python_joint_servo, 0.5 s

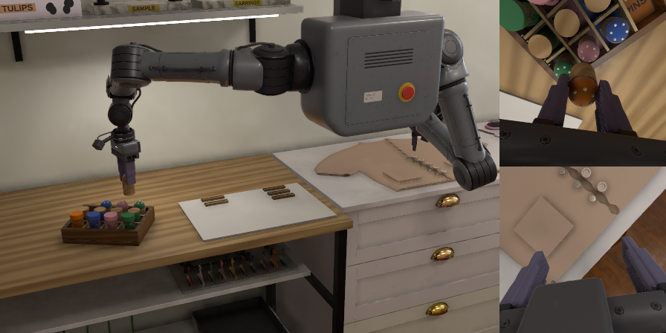R joints -23 12 14 135 63 -90 -28, 307 -470 149, 36 -31 -88, -64 -77 0, 94. L joints 100 66 -123 80 -67 8 27, 467 538 150, 0 -1 -100, 97 22 -1, 35. Torso joints 488. Camera -1267 832 812, 87 -35 -35, -38 -92 -2
right.servo_j([-0.409, 0.201, 0.247, 2.354, 1.091, -1.573, -0.488])
right.gripper.move(0.094)
left.servo_j([1.737, 1.157, -2.141, 1.388, -1.173, 0.147, 0.465])
left.gripper.move(0.035)
torso.move(0.488)

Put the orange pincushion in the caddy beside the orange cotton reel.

right.servo_j([-0.408, 0.199, 0.250, 2.354, 1.092, -1.574, -0.492])
left.servo_j([1.601, 0.915, -2.204, 0.714, -1.159, 0.458, 0.157])
left.gripper.move(0.031)
